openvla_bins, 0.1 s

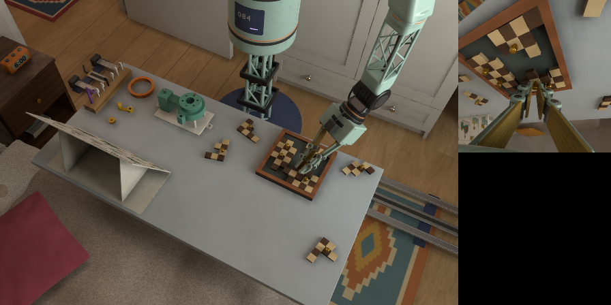R 258 46 1520, -54 69 49, 47 72 -50, 11. Camera 1350, -1 -56 -83

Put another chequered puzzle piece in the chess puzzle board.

128 129 129 128 128 128 0
